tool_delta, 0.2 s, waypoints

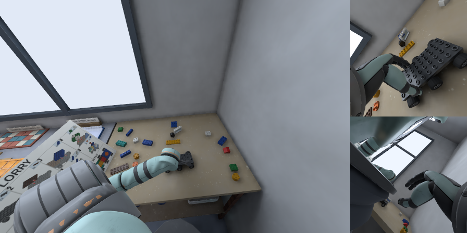R 183 467 -29, -44 50 74, -25 -87 43, 35, tips 13 16 104, 18 63 106, 4 64 105. L -47 590 349, 0 100 0, 15 0 -99, 63, tips 12 0 105, 20 -76 106, 6 -76 105. Base. Head 40 35. Camera 623, -3 63 78, 100 5 0

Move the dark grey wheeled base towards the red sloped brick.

R500500500500500500499t500500500i500500500 L500500500500500500508t500504500i500495500m500494500 B500500500
